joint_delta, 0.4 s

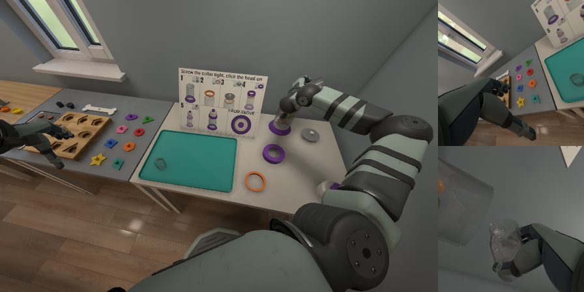R joints 114 72 61 98 48 77 -101, 527 -590 238, -5 -95 -31, 95 -14 29, 49, tips 13 8 104, 17 69 105, 3 70 105, -10 68 102. L joints 161 54 47 118 69 -11 -31, 463 278 299, 0 -1 -100, -100 0 0, 81, tips 13 10 103, 18 -89 104, 3 -89 105, -11 -90 102. Torso joints 669. Base. Head -20 54. Camera 123 -26 612, 55 -20 -81, -34 -94 0

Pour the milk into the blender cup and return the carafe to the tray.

R512487468503488520487485t500525496i500487498m500492499r500497500
